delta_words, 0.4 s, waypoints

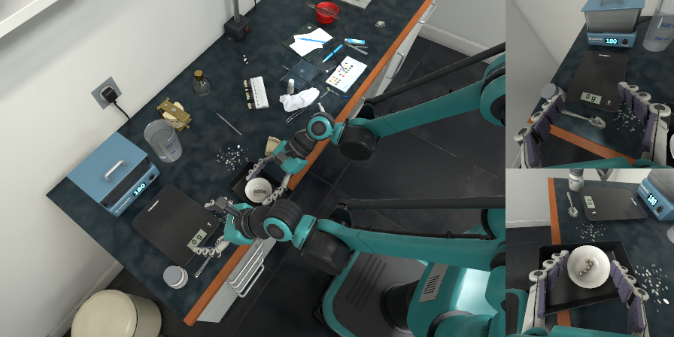R -15 834 363, -64 67 -38, -51 0 86, 78. L -156 763 225, -75 64 13, 18 1 98, 102. Camera 887, -4 89 46, 100 4 0

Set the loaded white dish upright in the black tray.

R down 17 tipaway 0 close 4 L right 0
